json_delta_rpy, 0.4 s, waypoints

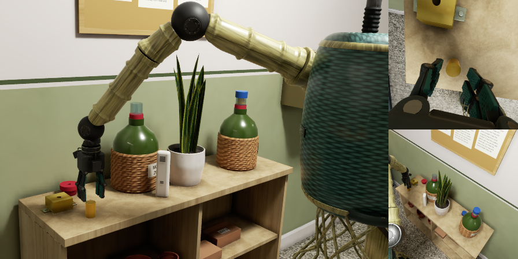R 863 -153 88, 1 0 -100, -79 -61 -1, 53. Camera 489 1202 667, 2 -97 -24, -100 -3 5

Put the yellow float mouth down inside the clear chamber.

{"arm": {"position": {"x": 0.9, "y": -0.8, "z": -25.5}}}
